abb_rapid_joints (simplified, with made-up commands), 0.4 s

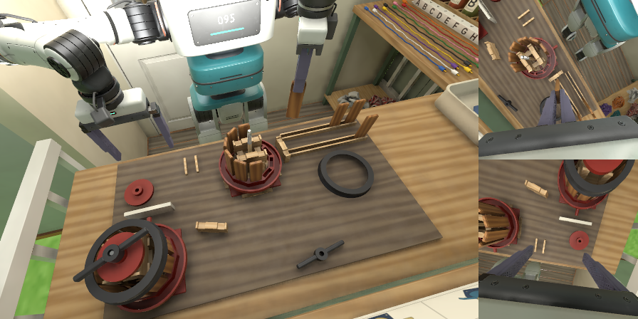R joints 119 63 -103 112 -73 97 -131, 399 -300 219, 0 0 -100, 0 -100 0, 128. L joints 132 32 -105 103 -54 92 -50, 389 125 305, 0 1 -100, -90 44 0, 10. Torso joints 378. Base. Camera 788 -118 664, -53 10 -84, 26 96 -5
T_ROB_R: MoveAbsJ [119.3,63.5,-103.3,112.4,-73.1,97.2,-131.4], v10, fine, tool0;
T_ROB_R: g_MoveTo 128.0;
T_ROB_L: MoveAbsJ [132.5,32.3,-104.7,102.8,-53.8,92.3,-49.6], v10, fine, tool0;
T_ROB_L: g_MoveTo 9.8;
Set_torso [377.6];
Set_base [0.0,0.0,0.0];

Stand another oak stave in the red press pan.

T_ROB_R: MoveAbsJ [119.3,63.5,-103.3,112.4,-73.1,97.1,-131.5], v10, fine, tool0;
T_ROB_L: MoveAbsJ [131.8,19.1,-99.5,94.7,-50.6,92.6,-52.5], v300, fine, tool0;
T_ROB_L: g_MoveTo 0.0;
